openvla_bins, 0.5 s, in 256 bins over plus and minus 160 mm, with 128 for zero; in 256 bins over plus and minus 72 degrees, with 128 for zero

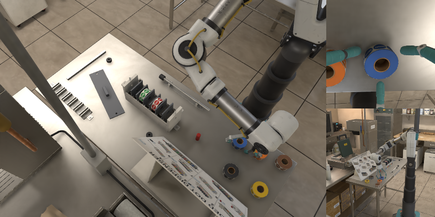R 317 137 1043, -13 29 95, -47 -86 19, 76, tips 0 -44 199, 39 22 200, -39 22 199. Base. Camera 998, 1 -48 -88

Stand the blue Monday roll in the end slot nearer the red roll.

128 128 128 128 128 128 58 128 139 126 116 121 126 140 121 126 128 128 128
